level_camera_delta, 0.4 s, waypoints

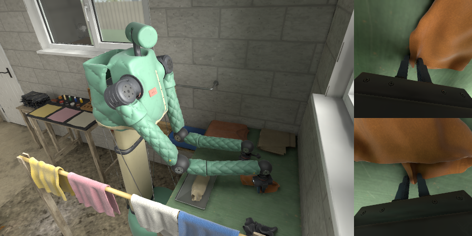R 472 1161 929, 5 100 0, 99 -5 9, 20. L 411 1161 1112, -2 100 -4, -34 -5 -94, 20. Base. Camera 1974, -3 53 85, 100 6 0

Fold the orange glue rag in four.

R500502501500500500494 L500501500500500499494 B500500500
